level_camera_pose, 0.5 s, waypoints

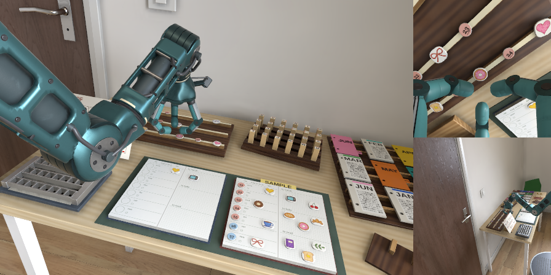R -51 363 626, 0 100 -1, 13 -1 -99, 26, tips 0 -21 137, 18 11 137, -18 10 137. Base. Camera 410, 4 51 86, 100 -8 0
R487591406500600499513499401026t500500500i500500500m500500500 B500500500

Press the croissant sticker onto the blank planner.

R473591434500600500510500400025i499500500m501500500
